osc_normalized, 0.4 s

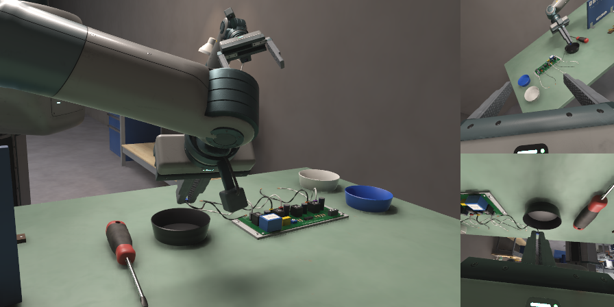R 488 -371 74, -27 72 -64, -94 -35 0, 7. L 604 85 278, 29 -84 -47, -94 -15 -31, 128. Camera 579 -981 286, -3 97 -22, 100 4 4

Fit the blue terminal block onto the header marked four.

[0.091, 0.076, 0.032, -0.213, -0.108, 0.029, 1.00, 0.000, 0.000, 0.000, 0.000, 0.000, 0.000, -1.00]
